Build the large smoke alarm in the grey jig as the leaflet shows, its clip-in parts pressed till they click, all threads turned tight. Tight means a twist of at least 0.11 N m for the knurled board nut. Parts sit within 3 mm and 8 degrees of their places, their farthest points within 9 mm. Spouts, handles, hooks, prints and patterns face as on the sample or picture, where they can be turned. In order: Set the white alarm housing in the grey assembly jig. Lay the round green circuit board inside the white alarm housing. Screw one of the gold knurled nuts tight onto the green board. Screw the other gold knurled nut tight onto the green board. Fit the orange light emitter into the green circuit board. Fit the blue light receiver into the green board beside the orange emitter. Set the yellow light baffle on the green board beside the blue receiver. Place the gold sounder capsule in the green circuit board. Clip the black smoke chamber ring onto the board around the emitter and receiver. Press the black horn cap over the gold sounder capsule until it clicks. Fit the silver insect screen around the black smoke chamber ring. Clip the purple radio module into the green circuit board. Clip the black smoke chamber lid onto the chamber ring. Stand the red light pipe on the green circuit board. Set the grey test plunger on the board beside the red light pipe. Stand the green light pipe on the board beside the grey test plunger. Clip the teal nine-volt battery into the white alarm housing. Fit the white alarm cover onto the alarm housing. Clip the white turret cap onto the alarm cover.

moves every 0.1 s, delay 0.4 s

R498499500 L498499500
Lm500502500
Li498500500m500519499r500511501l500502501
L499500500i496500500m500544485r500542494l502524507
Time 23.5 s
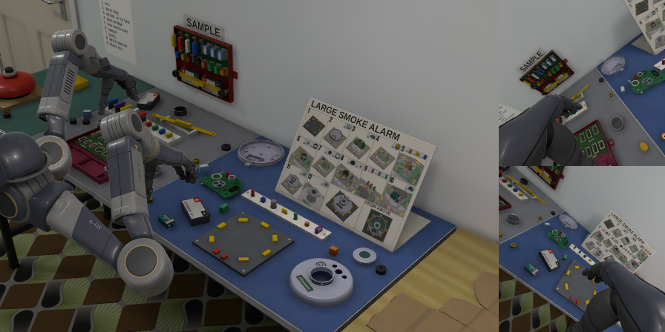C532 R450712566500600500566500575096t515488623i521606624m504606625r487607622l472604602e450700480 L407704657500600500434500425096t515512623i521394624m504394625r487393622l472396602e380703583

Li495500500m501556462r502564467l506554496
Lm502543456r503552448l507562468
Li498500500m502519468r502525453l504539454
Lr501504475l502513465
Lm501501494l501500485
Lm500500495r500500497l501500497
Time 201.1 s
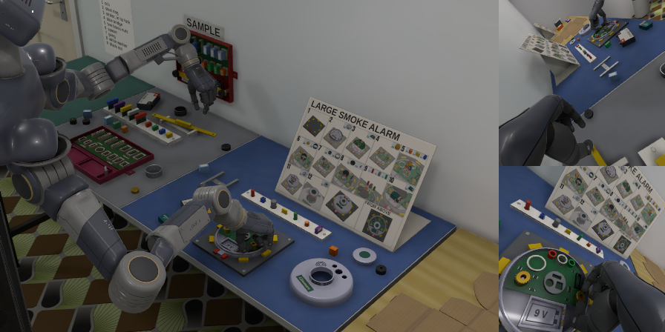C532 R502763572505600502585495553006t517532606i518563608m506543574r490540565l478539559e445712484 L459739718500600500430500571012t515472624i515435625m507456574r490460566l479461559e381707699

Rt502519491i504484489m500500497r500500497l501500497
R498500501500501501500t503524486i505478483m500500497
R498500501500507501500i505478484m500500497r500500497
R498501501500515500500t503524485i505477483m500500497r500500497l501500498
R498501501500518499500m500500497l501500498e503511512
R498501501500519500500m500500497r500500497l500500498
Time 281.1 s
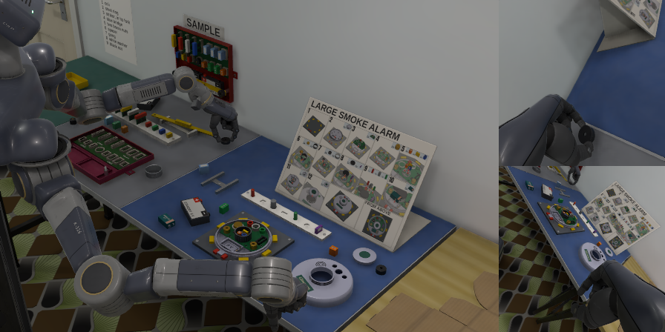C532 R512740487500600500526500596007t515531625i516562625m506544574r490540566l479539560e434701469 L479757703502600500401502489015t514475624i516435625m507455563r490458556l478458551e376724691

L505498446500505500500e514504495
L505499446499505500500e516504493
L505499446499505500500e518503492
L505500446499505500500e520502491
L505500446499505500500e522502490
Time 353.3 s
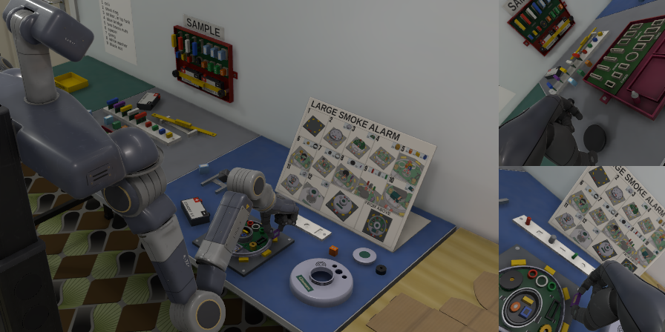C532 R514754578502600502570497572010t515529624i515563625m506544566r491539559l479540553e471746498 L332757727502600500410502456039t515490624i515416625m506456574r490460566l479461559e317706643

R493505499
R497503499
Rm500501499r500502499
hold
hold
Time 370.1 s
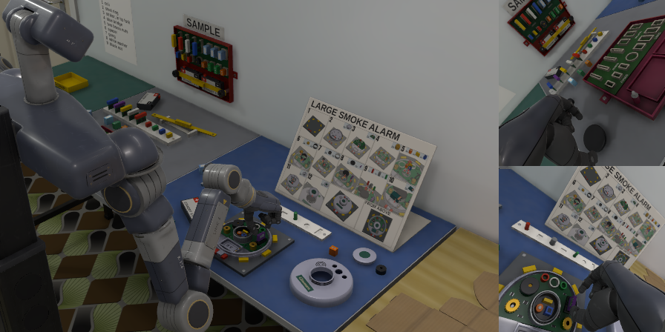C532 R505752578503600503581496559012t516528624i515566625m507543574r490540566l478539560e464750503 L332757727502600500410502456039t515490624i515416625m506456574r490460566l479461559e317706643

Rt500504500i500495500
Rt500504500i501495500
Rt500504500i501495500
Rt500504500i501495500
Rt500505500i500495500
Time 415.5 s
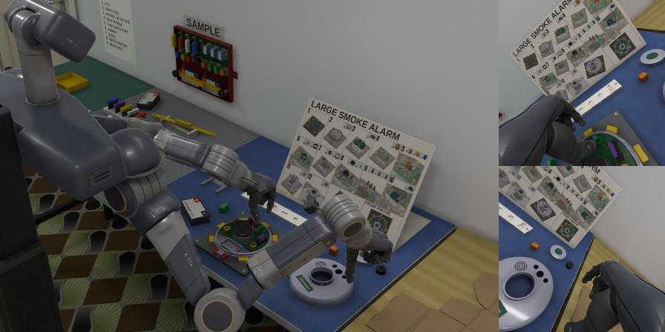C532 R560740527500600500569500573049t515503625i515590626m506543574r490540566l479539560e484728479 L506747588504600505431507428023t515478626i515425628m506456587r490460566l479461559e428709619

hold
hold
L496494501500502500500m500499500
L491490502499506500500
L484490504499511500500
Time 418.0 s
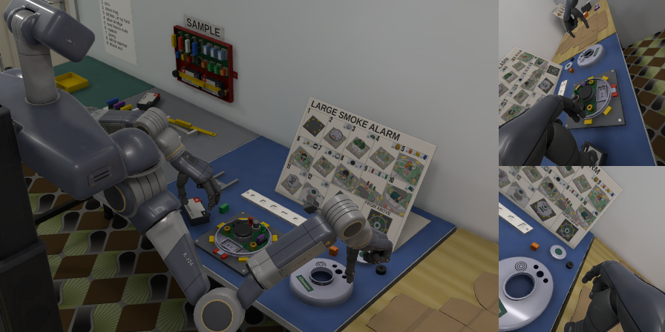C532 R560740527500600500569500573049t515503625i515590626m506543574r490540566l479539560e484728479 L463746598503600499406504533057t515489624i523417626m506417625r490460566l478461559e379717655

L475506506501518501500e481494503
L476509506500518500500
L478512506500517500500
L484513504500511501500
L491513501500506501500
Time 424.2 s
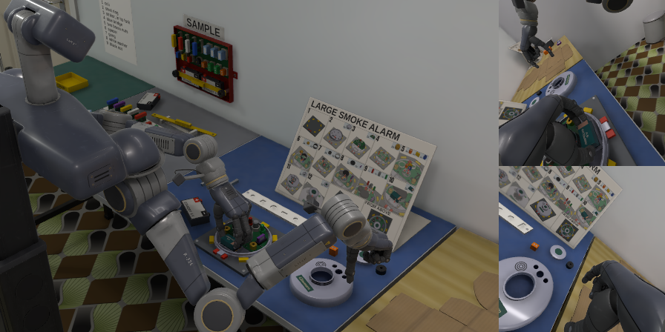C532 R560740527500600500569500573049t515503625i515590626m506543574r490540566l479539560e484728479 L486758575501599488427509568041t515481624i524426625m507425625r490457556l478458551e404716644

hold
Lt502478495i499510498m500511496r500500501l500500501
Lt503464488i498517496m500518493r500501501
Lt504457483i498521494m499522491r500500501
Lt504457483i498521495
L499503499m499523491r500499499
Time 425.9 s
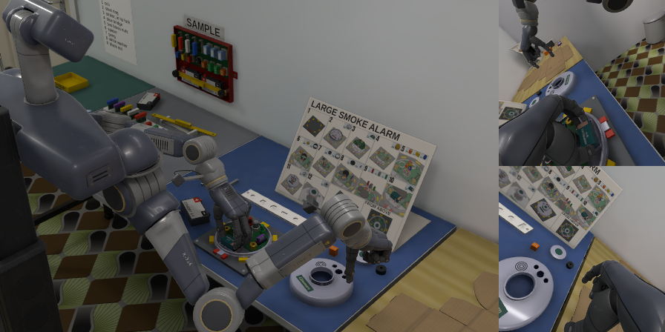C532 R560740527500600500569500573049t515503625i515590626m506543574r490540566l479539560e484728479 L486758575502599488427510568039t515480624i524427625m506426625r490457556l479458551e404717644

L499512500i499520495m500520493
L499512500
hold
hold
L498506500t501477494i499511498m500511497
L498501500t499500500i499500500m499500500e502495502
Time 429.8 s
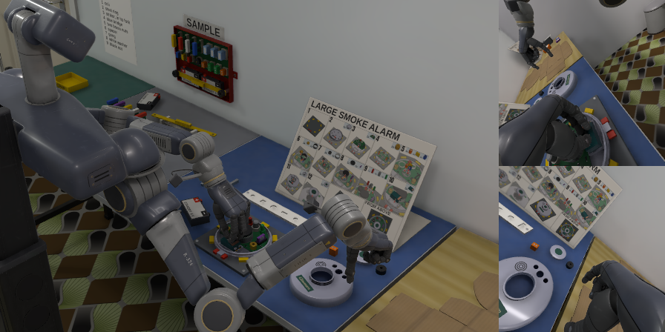C532 R560740527500600500569500573049t515503625i515590626m506543574r490540566l479539560e484728479 L486756575504600496427505568005t515463624i523443625m506443625r490460566l479461559e406713645

L499515500501500501500
L499516501t500499500i501498501
L499518500
L499518500i501499501m500499501
Lt499500501
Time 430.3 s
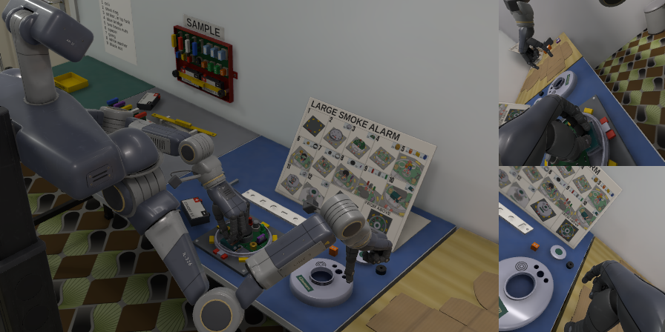C532 R560740527500600500569500573049t515503625i515590626m506543574r490540566l479539560e484728479 L486756575504600496427506568005t515464624i523445624m506445624r490460566l479461559e405714644

hold
hold
Li499501500m500500499
R497501502 L499515499t499507501i499496499m500495499
R492502507 L499511499t499509501
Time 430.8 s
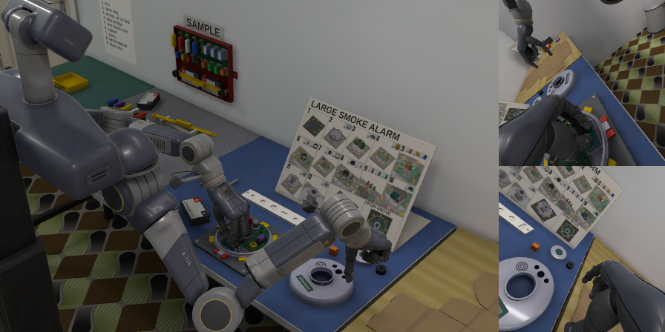C532 R560740527500600500569500573049t515503625i515590626m506543574r490540566l479539560e484728480 L486757575504600496427505568004t516462624i524443626m506443626r490460566l479461559e406714644

R483505514 L499507499t498510502i500496500e498501501
R472508523 L498502500t499510502m500499501e499498502
R465511528501500499500 L497496501t498509502
R463514528 L497490501t499509502
R470515522e479518510 L496482504t500503501
R482515513500501500500e485511507 L494477509500499499500t501497499
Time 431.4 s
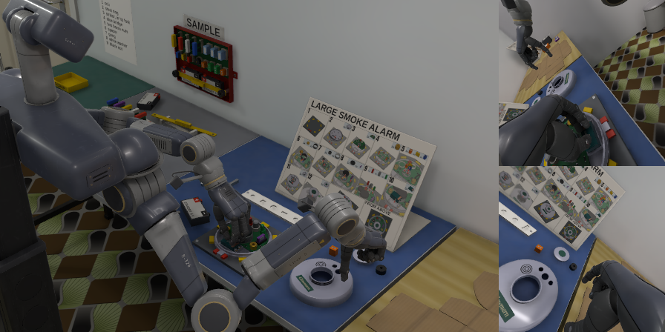C532 R556741530500600500569500573049t515503625i515590626m506543574r490540566l479539560e482730480 L486757575503600497427504568011t515464624i523439625m506438625r490460566l479461559e406713644

R492511506 L489478519500497500500t501502499i500493500m500493500
R497505502 L482484532500495501500t501512499i500484500m500484500
L478489542500494500500t500520500i500478500m500478500e467498520
L476493545501494500500e463499519
R498499500 L476495545501495501500t500509499e463499516
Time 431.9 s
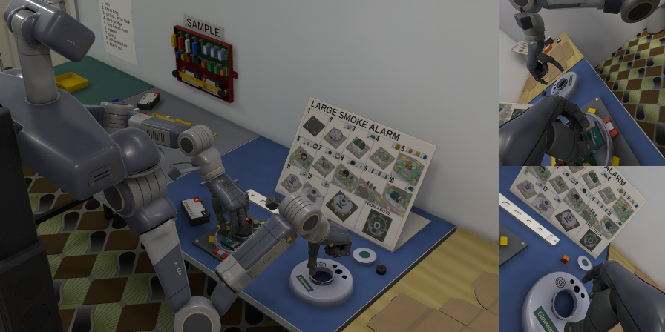C532 R541749542501600501569499572049t515503625i515590626m506543574r490540566l479539560e471741485 L485750577503600497426505567019t514472626i524439626m506438626r490460566l479461559e405710647

L476496544500494501500e462500513
L477496544500494501500
L476496544501494502500t500501500
L476496544501494502500
L477496544501494501500e466498504
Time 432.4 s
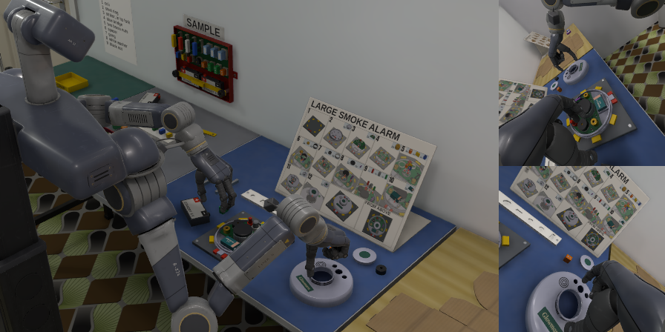C532 R541751543501600501569499572049t515503625i515590626m506543574r490540566l479539560e470741486 L474744599503600498420504560058t515489625i524416626m506416626r490460566l479461559e388709656

L477495544501494501500e467496503
L477495544501494501500e469497501
L477496542500494501500e472498499
L479497540500495501500e476498498
L483497533501496501500
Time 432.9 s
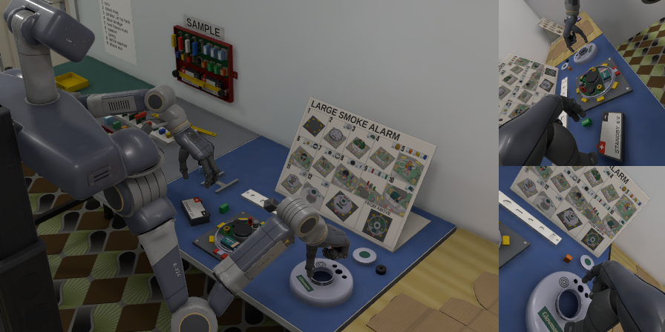C532 R541751543501600501569499572049t515503625i515590626m506543574r490540566l479539560e470741486 L461742623501600499413502550061t515491624i524416626m506415626r490460566l479461559e367709660

L488497522501497501500
L493498512
L497499504500499500500
hold
hold
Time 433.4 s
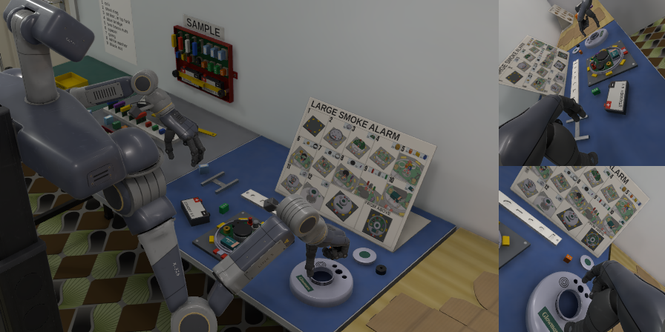C532 R541751543501600501569499572049t515503625i515590626m506543574r490540566l479539560e470741486 L450740645500600500409500541061t515491624i524416626m506415626r490460566l479461559e353708660

hold
hold
R499499500 L500500499
hold
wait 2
R499505500
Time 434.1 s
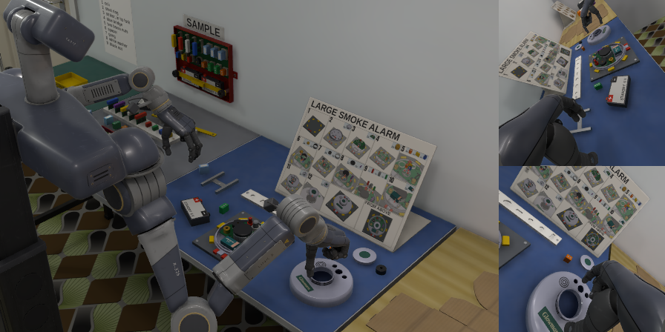C532 R541751543501600501569499572049t515503625i515590626m506543574r490540566l479539560e470741486 L449740648500600500408500539061t515491624i524416626m506415626r490460566l479461559e351708659

R499511500
R499513500
R499512499
R500511499
R500509499
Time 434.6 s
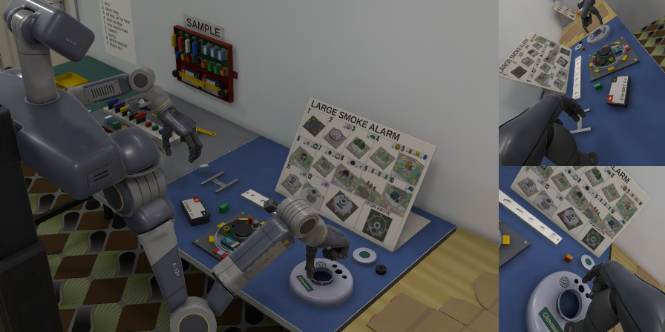C532 R541752543501600501569499572049t515503625i515590626m506543574r490540566l479539560e470742486 L449740648500600500408500539061t515491624i524416626m506415626r490460566l479461559e351708659

R499505500
hold
hold
R499500499t500503500i500497500
Rt500511500i500489500
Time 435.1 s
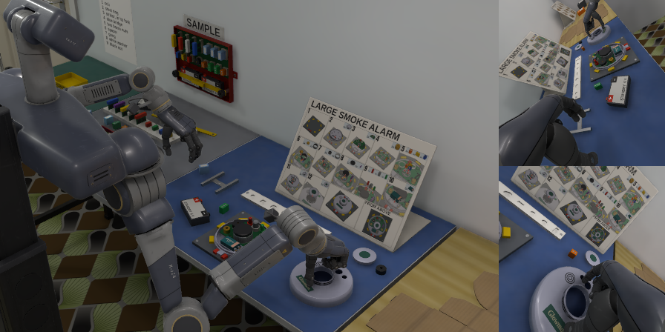C532 R541758543501600501569499572049t515503625i515590626m506543574r490540566l479539560e466744488 L449740648500600500408500539061t515491624i524416626m506415626r490460566l479461559e351708659

Rt500511500i500489500
R500500500501500499500t500511500i500490500
R500500500t500499500i500499500
Rt501504500i501494500m500500499r500500499l500500499
Rt501511499i501487498m500500497r500500497l500500497
Rt501516499i501484498l501500497
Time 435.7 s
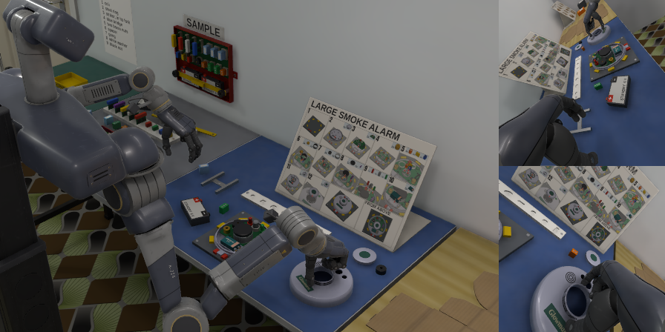C532 R540758543501600501569499572039t515509625i515582626m506543574r490540566l479539560e466745489 L449740648500600500408500539061t515491624i524416626m506415626r490460566l479461559e351708659

Rm500500497r500500497
R499497499t501519497i502482497m500500497r500500497l501501497
R499494499m500500497
R499491500m500500497r500500497
R499491500t501518498m500500497r500500497l500500498
R499494500
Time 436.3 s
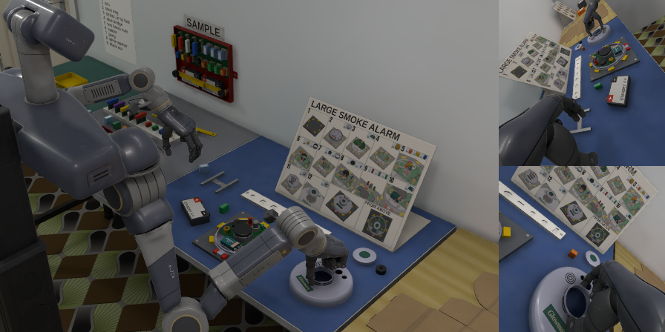C532 R541758543501600501569498572036t515511625i515579625m507543571r490540563l479539557e465745489 L449740648500600500408500539061t515491624i524416626m506415626r490460566l479461559e351708659

R499497499m500500497r500501497l500500498
hold
hold
R499494500m500501498r499501499l500501499
R499487500
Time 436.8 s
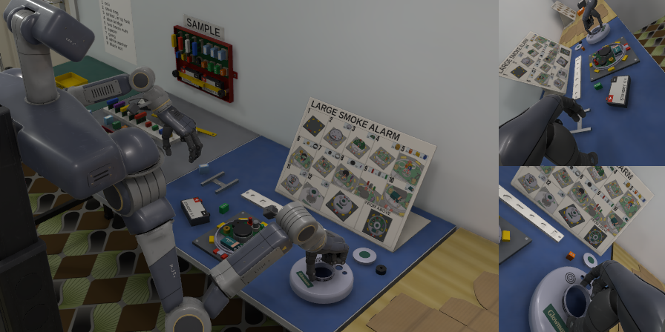C532 R541755543501600501569498572035t515512624i516579625m507544566r491540559l479540554e467744488 L449740648500600500408500539061t515491624i524416626m506415626r490460566l479461559e351708659

R496480502500499500500
R491476506500498500500r500501499l500501499e515489493
R482476515500496500500
R472481522500494500500
R467488527500493500500
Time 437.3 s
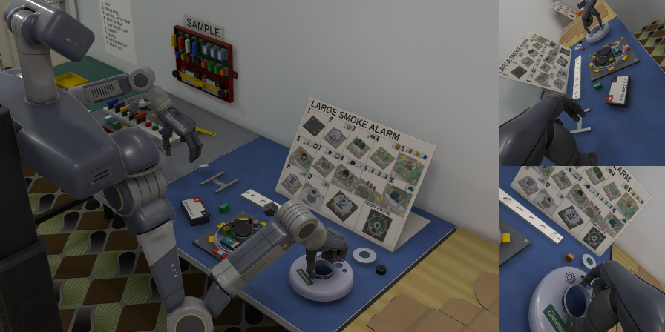C532 R541753543501600502569498572035t515512624i516579625m507544563r490541557l479541552e468743487 L449740648500600500408500539061t515491624i524416626m506415626r490460566l479461559e351708659

R465493528500492500500
R465496529500492501500e503502507
R465497528500493501500e505501507
R465497528500493500500
R465497528500492500500
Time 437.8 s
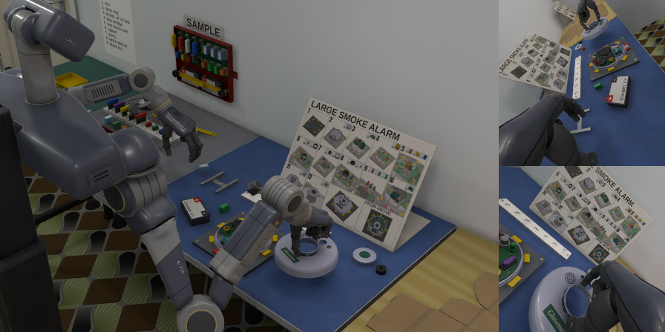C532 R530742552502600501563498578036t515512624i516579625m507545563r490542556l478542551e473740487 L449740648500600500408500539061t515491624i524416626m506415626r490460566l479461559e351708659

R465497528500492500500
R465498528500492500500
R467501527501493500500e509500513
R469505525501493501500e506501512
R478508518500495501500
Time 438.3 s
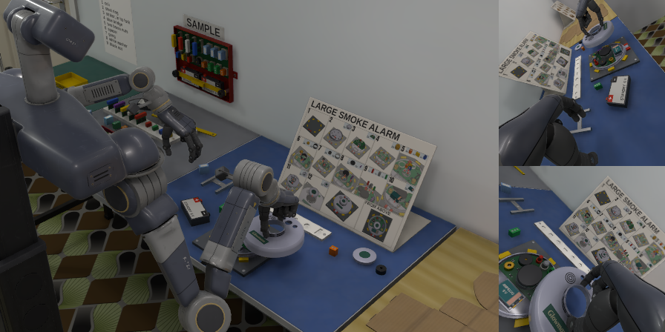C532 R511741568501600501551499586036t515512624i516579625m507545563r490542556l478542551e475742492 L449740648500600500408500539061t515491624i524416626m506415626r490460566l479461559e351708659

R488510509500497500500
R495507503
hold
hold
hold
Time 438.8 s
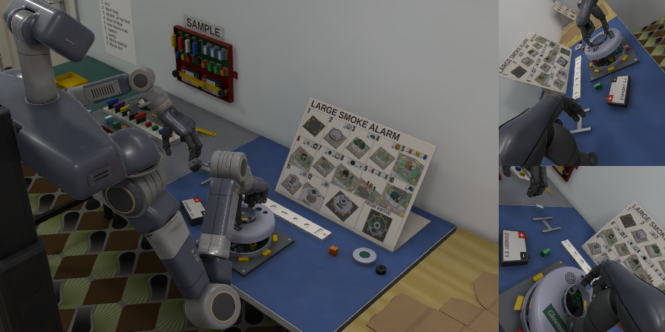C532 R495743582500600501540499592036t515512624i516579625m507545563r490542556l478542551e479743499 L449740648500600500408500539061t515491624i524416626m506415626r490460566l479461559e351708660

hold
hold
R500500499
hold
hold
hold
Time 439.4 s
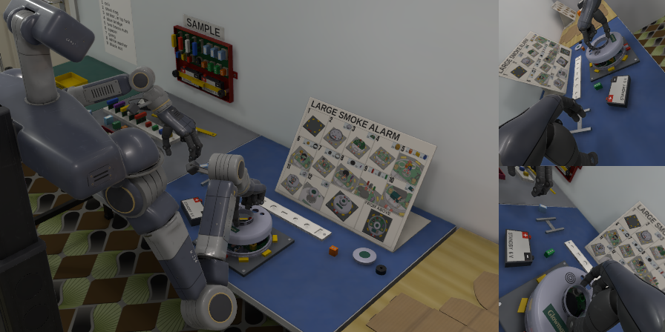C532 R494745583500600501539499592036t515512624i516579625m507545563r490542556l478542551e477744499 L449740648500600500408500539061t515491624i524416626m506415626r490460566l479461559e351708659

R500502499
R500506499500501500500
R500508499
R499508499
R499508499
R499508499
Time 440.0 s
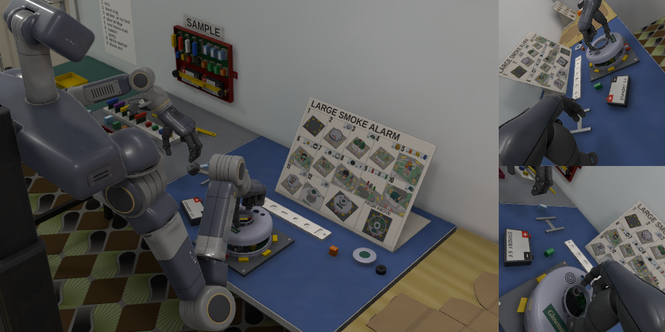C532 R494746583500600501539499592036t515512624i516579625m507545563r490542556l478542551e476744499 L449740648500600500408500539061t515491624i524416626m506415626r490460566l479461559e351708659

R499509499
R500508499
R500507499
R499506499
R499503499
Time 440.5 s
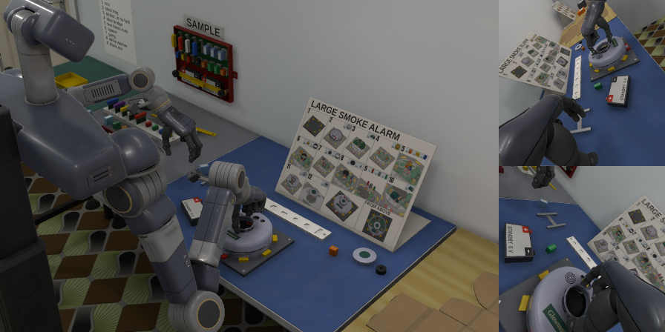C532 R494751583500600501540499592036t515512624i516579625m507545563r490542556l478542551e470747499 L449740648500600500408500539061t515491624i524416626m506415626r490460566l479461559e351708659

hold
hold
R500503499
R500506499
R500508499
R500510499
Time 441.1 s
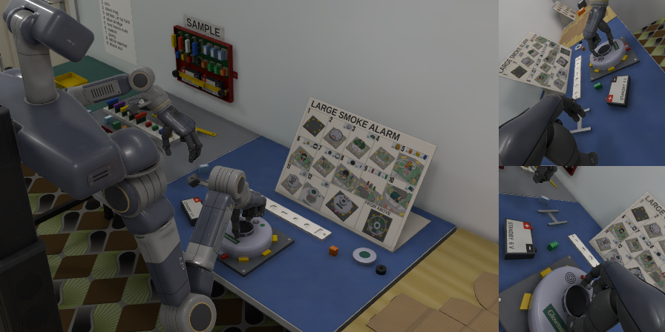C532 R494754583500600501540499592035t515512624i516579625m507545563r490542556l478542551e466748498 L449740648500600500408500539061t515491624i524416626m506415626r490460566l479461559e351708659

R500512499
R500514499
R501517499
R501518500
R501519500
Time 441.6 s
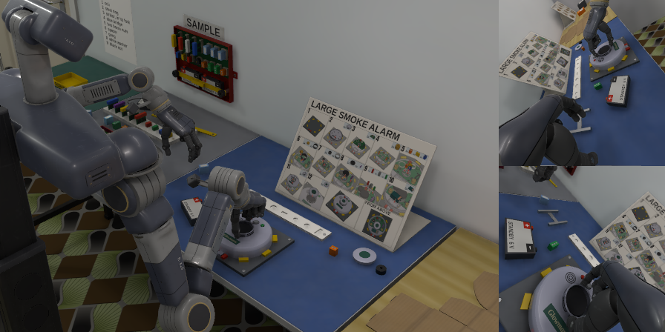C532 R494754583500600501540499592035t515512624i515580625m507545563r490542556l478542551e466749498 L448740648500600500408500539061t515491624i524416626m506415626r490460566l479461559e351708659

hold
hold
R502514499t501509500i501490500
R502510499t501500500i500499500
R502505499t500498500i500502500
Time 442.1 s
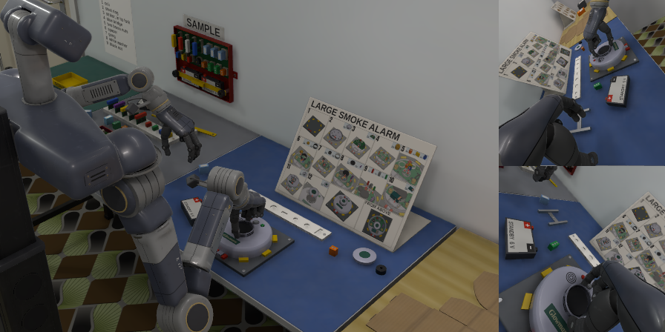C532 R493754583501600501540499592035t514512624i515580625m507545563r490542556l478542551e465749499 L448740648500600500408500539061t515491624i524416626m506415626r490460566l479461559e352708659

R501500499500500500500t500497500i500503500
Rt499496500i500505500
R500498499t499494500i500508500m500499503r500499502l500499501
R500492499t500495500i500509500m500499506r500497503l501497503
R502485499i500505500m500500507r500499506l501498505
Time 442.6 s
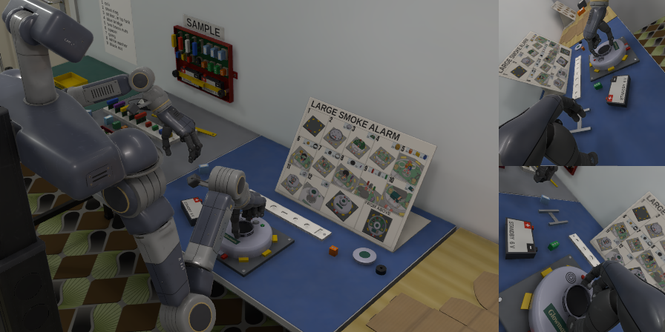C532 R494754583500600501539499592037t515511624i515581625m507545563r490542556l478542551e466749499 L449740649500600500408500539061t515491624i524416626m506415626r490460566l479461559e352708660

R515482496i500501500m500500506r500499504
R530483493t501500500i500499500m500500505r500500503
R543490490m500500504r500500502l500501503e524483491
R550497489t500501501r500500502l500500504e519484490
R552501488r500500502e516486492
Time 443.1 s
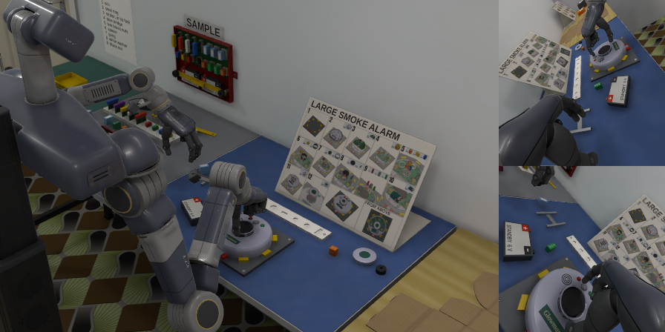C532 R495750583500600501539499592048t515504624i515590625m507544569r490540560l479539555e470747499 L449740648500600500408500539061t515491624i524416626m506415626r490460566l479461559e351708660

R552502488r500500502e516487495 L499500499
R552502488r500500502e517486497
R552502489501501499500r500500502e518485498
R552502489
R552502489
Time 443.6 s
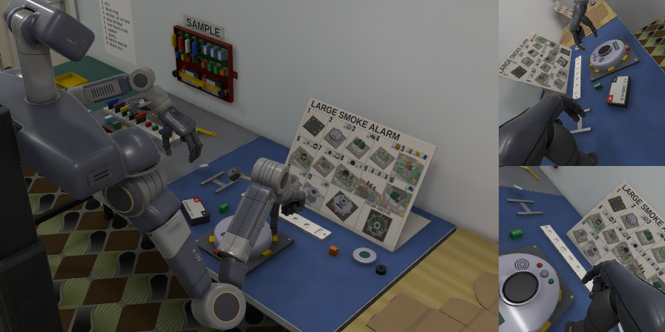C532 R520747578500600501539499592047t515505624i515589625m507544574r490540564l479539559e482739495 L449740648500600500408500539061t515491624i524416626m506415626r490460566l479461559e351708659

R552503489
R551505489
R545510490
R538516491
R523518494
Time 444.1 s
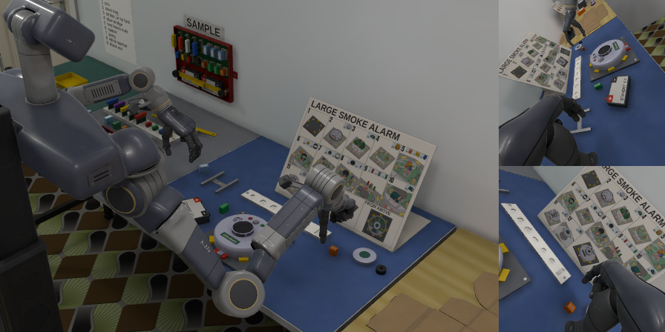C532 R550748572500600501540499592047t515505625i515589625m507544574r490540566l479539560e492730495 L449740648500600500408500539061t515491624i524416626m506415626r490460566l479461559e351708659

R509516497e501499502
R501510499
hold
hold
hold
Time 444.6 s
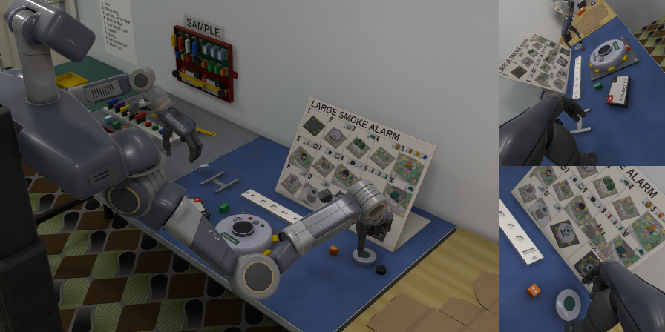C532 R570755568500600502540499592047t515505625i515589625m507544574r490540566l479539560e500724500 L449740648500600500408500539061t515491624i524416626m506415626r490460566l479461559e351708659

hold
hold
R498498501
hold
R498499500
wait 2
R499505500
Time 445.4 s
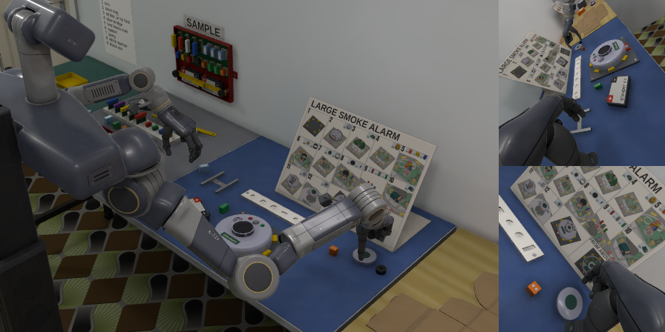C532 R570757568501600501540498592047t515505625i515589625m507544574r490540566l479539560e500724500 L449740648500600500408500539061t515491624i524416626m506415626r490460566l479461559e351708659

R499511500
R500513500
R500512500
R499511500500501500500
R498510500
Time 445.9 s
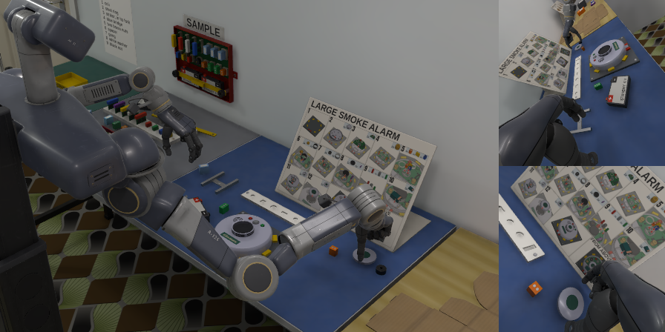C532 R570759568501600501540498592047t515505625i515589625m507544574r490540566l479539560e499724500 L449740648500600500408500539061t515491624i524416626m506415626r490460566l479461559e351708659

hold
R499501499
hold
Rt501507500i500490500
Rt500511500i500487500
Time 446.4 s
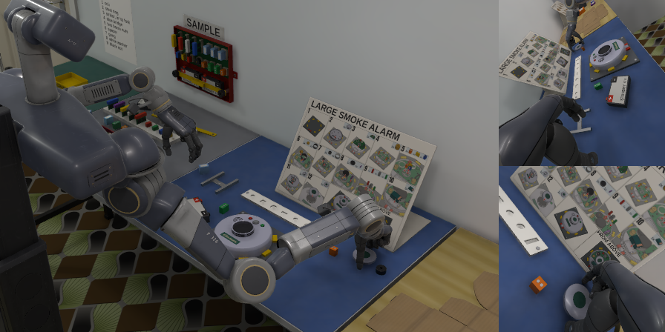C532 R570764568501600502541498591047t515505625i515589625m507544574r490540566l479539560e498727501 L449740648500600500408500539061t515491624i524416626m506415626r490460566l479461559e351708659

hold
Rt500511500
Rt500502500
Rt501508500i501490499m500500498r500500498l500500498
Rt501515499i502484498m500500497r500500497l501500497
Rt501517499i502484498m500500497
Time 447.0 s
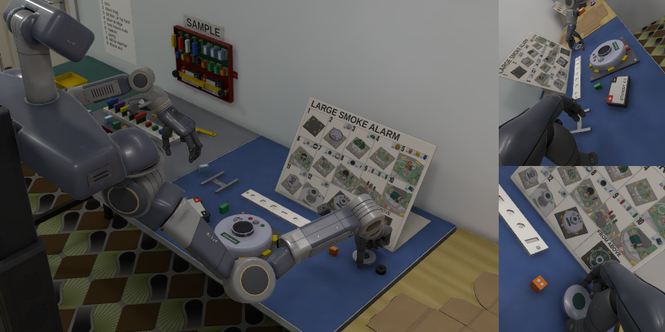C532 R570764568500600501541499591038t515509625i515579625m507544574r490540566l479539560e498726501 L449740648500600500408500539061t515491624i524416626m506415626r490460566l479461559e351708659

R499499500t501520498i501484497m500500497r500500497l501501497
R499496500i501484497m500500497r500500497
R499493500m500500497l500500498
R499490499i502483497m500500497r500500497l500500498
R499492499
Rm500500497r500501497l500501498
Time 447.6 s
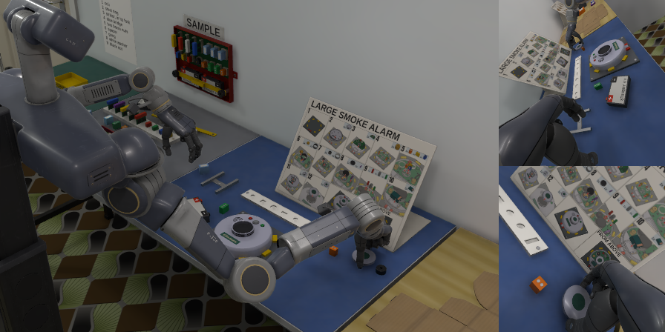C532 R570764568500600501541499591036t515509625i515576625m507544570r490540562l479540556e498726501 L449740648500600500408500539061t515491624i524416626m506415626r490460566l479461559e351708659

hold
Rm500500497l500501498
R499498500m500501498r499501498
R499494500
R499488499
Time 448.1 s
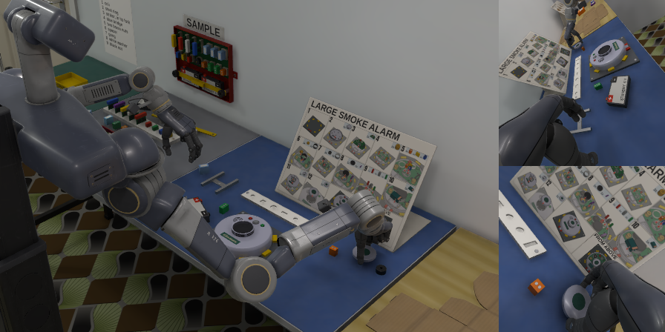C532 R570762568501600501541499591036t515509625i515577625m507544566r491540558l479540553e498726501 L449740648500600500408500539061t515491624i524416626m506415626r490460566l479461559e351708659

R494480500r500502499l500501499
R484472503
R471471506e497500491
R457479508e491506489
R449488510
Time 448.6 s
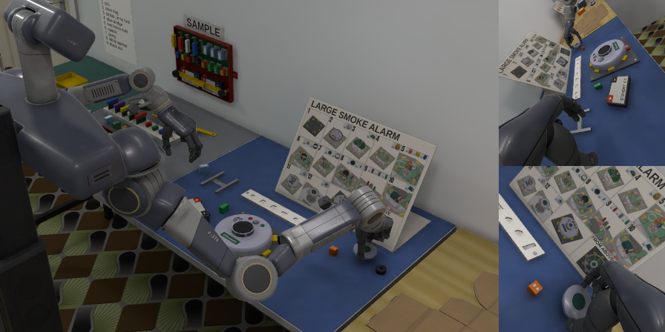C532 R570758568501600501541498591037t515509625i515577625m507545563r490541556l478541552e499725500 L449740648500600500408500539061t515491624i524416626m506415626r490460566l479461559e351708659

R446493511
R446496511499499501500
R446496511
R446496512500500501500e485514500
R446496511e486512501
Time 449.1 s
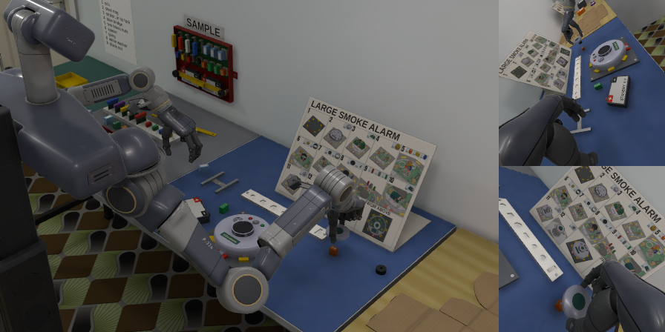C532 R550747572501600501541498591037t515509625i515577625m507545563r490543556l478542551e494728495 L449740648500600500408500539061t515491624i524416626m506415626r490460566l479461559e351708659

R446496511e487512504
R445496511
R447499511
R450502510
R461506508
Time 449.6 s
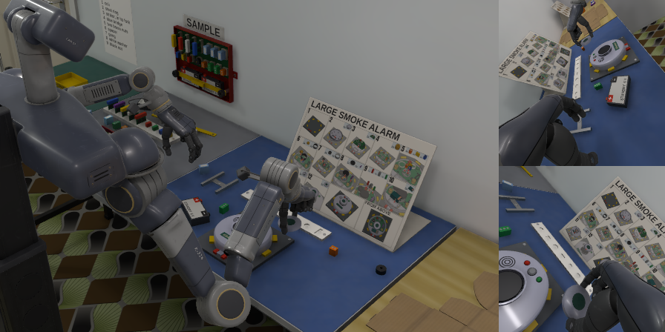C532 R520746578501600501541499591037t515509625i515577625m507545563r490543556l478542551e485737495 L449740648500600500408500539061t515491624i524416626m506415626r490460566l479461559e351708659

R476510504e488507502
R489509501e492504499
Re496502500
hold
R500500499
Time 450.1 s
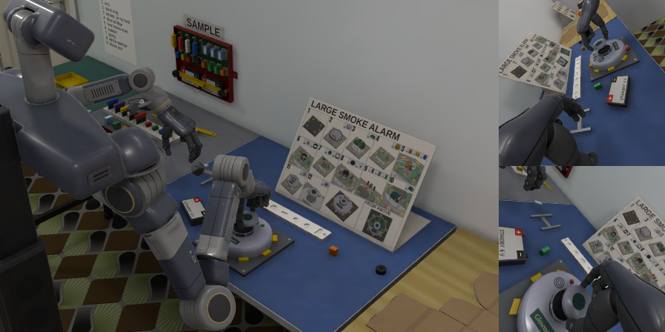C532 R495747584500600501541499591037t515509625i515577625m507545563r490543556l478542551e476744499 L449740648500600500408500539061t515491624i524416626m506415626r490460566l479461559e351708659

hold
R499502499
R500506498
R500508498
R499507499
R499505499
